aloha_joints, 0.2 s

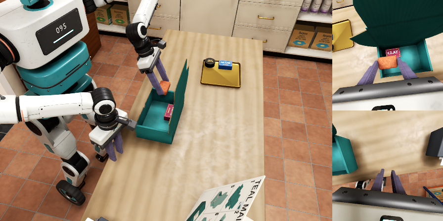R joints 105 39 -113 93 -79 77 53, 496 -207 112, 0 0 -100, -4 -100 0, 26. L joints 109 35 -112 117 -103 76 96, 479 152 140, 36 9 -93, 23 -97 -1, 69. Torso joints 393. Base. Camera 904 -571 889, -34 59 -73, 87 49 -1
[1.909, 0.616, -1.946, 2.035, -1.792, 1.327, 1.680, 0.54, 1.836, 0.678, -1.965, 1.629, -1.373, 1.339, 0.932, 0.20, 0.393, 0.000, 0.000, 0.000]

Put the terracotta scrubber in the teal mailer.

[1.858, 0.418, -1.919, 1.928, -1.786, 1.334, 1.785, 0.46, 1.836, 0.679, -1.965, 1.630, -1.372, 1.339, 0.932, 0.20, 0.392, 0.000, 0.000, 0.000]
